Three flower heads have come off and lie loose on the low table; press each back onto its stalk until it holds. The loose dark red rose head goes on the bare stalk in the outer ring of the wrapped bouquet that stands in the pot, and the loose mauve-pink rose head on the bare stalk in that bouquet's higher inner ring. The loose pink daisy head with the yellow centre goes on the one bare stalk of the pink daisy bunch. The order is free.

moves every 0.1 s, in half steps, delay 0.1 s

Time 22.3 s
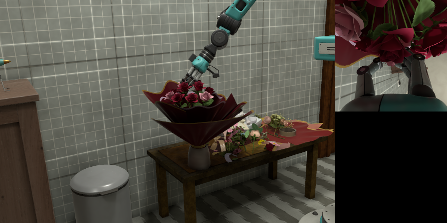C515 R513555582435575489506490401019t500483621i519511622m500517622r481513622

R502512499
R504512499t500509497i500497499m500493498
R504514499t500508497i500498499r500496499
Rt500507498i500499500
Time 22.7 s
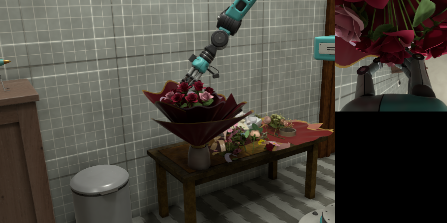C515 R513556582435575489506490401018t500484621i519510621m500517623r481513622

R502514499
hold
Ri500501500m500494498r500497499
Rt500506498
hold
R504510499
R504508499t500507498i500499500r500496499
R502506501t500508497m500493498
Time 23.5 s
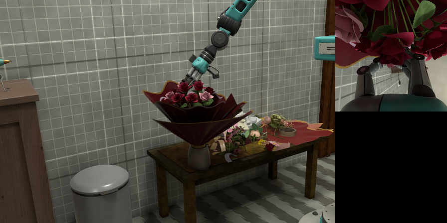C515 R513556582434575489506490401018t500484621i519511621m500517622r481514622

R502504501r500495499
R502502501
hold
R500502500
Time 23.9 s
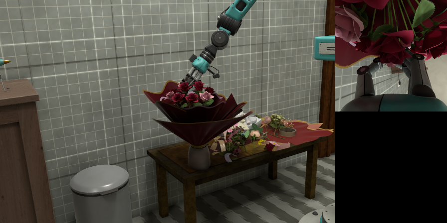C515 R513556582435575489506490401018t500484621i519510622m500517622r481514622

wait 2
Rt500504499m500496499r500498500
Rt500501500m500499500r500499500
Rt500499500i500501500m500501500r500501500
hold
Rt500499500i500502500m500501500r500501500
Rt500499500i500502500m500501500r500501500
Rt500497500i500504500m500504500r500503500
Rt500496500
Rm500504499r500502499
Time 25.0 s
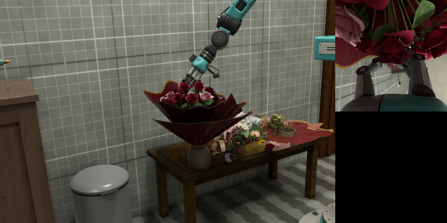C515 R513556582435575489506490401023t500481621i519512622m500519623r481517623

Rm500501499
R499500502t500500499m500498500
Rt500501500
hold
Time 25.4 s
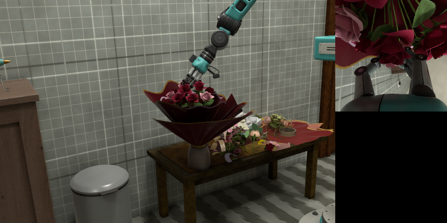C515 R513556582435575489506490401029t500478621i519515622m500522622r481519622

Rt500501500m500497500
hold
Rm500496499r500499500
Rt500502499r500498500
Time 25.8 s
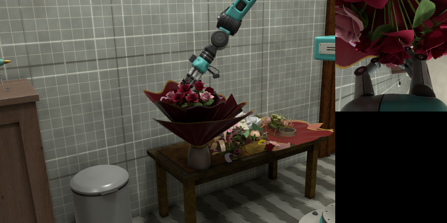C515 R513556582435575489506490401029t500478621i519515622m500522623r481520622

Rm500496499
R500498500t500503499m500495499r500496500
R500496500
R499494502t500504499r500495500
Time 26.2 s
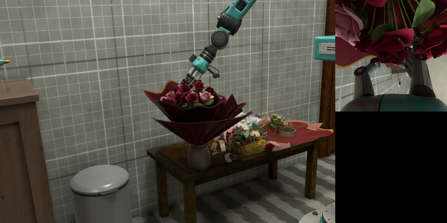C515 R513556582435575489506490401028t500477621i519515622m500521623r481521623

hold
R500496500t500505499m500495499r500495500
hold
Rr500495499
